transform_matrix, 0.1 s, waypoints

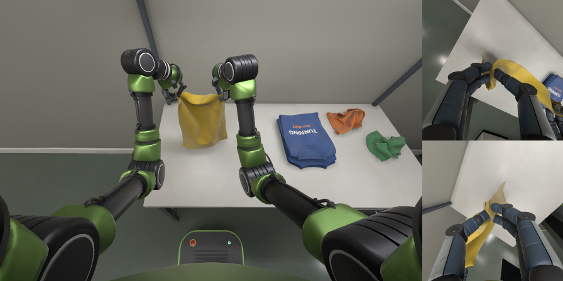R 650 -43 1236, 26 0 -97, -79 -57 -21, 0, tips 0 -11 145, 12 6 146, -12 5 145. L 649 146 1237, 26 0 -97, 48 -87 13, 0, tips 0 8 145, 12 -9 147, -12 -9 147. Base. Head 0 57. Camera 105 1 1739, 54 0 -84, 0 -100 0
right matrix: 0.553 -0.792 0.258 0.650 -0.820 -0.573 -0.002 -0.043 0.149 -0.210 -0.966 1.236; gripper: 0.000; thumb: 0.000 -0.011 0.145; index: 0.012 0.006 0.146; middle: -0.012 0.005 0.145
left matrix: 0.837 0.481 0.260 0.649 0.498 -0.867 0.003 0.146 0.227 0.127 -0.966 1.237; gripper: 0.000; thumb: 0.000 0.008 0.145; index: 0.012 -0.009 0.147; middle: -0.012 -0.009 0.147
base: 0.000 0.000 0.000
head: 0.001 1.000

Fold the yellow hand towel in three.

right matrix: 0.564 -0.787 0.250 0.650 -0.813 -0.582 0.002 -0.042 0.144 -0.204 -0.968 1.236; thumb: 0.000 0.017 0.128; index: 0.012 -0.016 0.134; middle: -0.012 -0.014 0.135
left matrix: 0.840 0.482 0.250 0.650 0.497 -0.868 0.003 0.147 0.218 0.122 -0.968 1.236; thumb: 0.000 -0.022 0.127; index: 0.012 0.014 0.135; middle: -0.012 0.015 0.134
head: -0.008 1.002
